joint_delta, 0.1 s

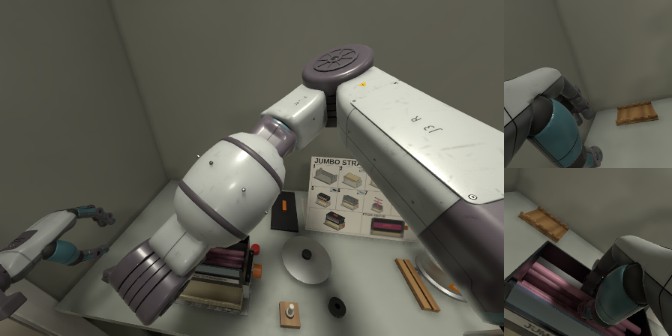R joints 136 12 -117 134 59 -103 144, 535 25 135, 18 -12 -98, 90 -38 21, 7, tips 21 45 153, 30 72 154, 5 73 154. L joints 30 24 17 143 40 -74 16, 598 274 208, 49 -30 -82, -86 1 -51, 46, tips 21 -24 153, 30 -91 155, 6 -91 154. Torso joints 415. Base. Camera 230 -24 588, 81 -23 -54, -27 -96 0

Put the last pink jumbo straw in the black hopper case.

R501501501500501500499501t500499500i500501500m500501500 L500500500500500500500501t500500500i500500500m500500500 B500500500
